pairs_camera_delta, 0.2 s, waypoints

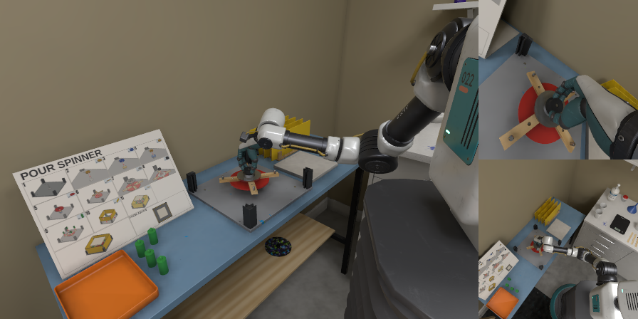R 35 33 1014, 5 90 43, -63 -31 71, 27, tips 17 27 124, 24 68 125, 6 70 125, -10 41 58, -21 41 53. Base. Camera 573, -5 -90 -44

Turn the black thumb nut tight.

position x=+2 y=-1 z=+2 rotation rx=+1.8 ry=+23.0 rz=+10.6 grip=-15 thumb thumb_x=+1 thumb_y=+22 thumb_z=-7 index index_x=-2 index_y=-14 index_z=-4 middle middle_x=-1 middle_y=-13 middle_z=-5 ring ring_x=+0 ring_y=+1 ring_z=-1 little little_x=+0 little_y=+0 little_z=-1 | base forward=+0 left=+0 turn_left=+0.0
